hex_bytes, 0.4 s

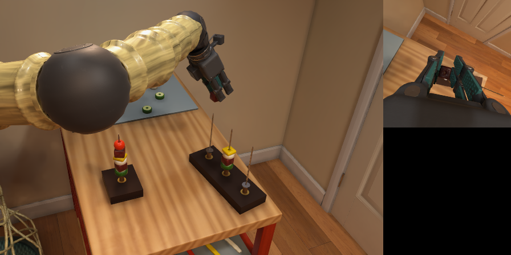R 108 565 966, 43 86 29, 54 1 -84, 26. Base. Camera 803, 3 59 81, 100 -5 0

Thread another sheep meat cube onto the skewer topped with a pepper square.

723C6575781C8097E7CCD800800800
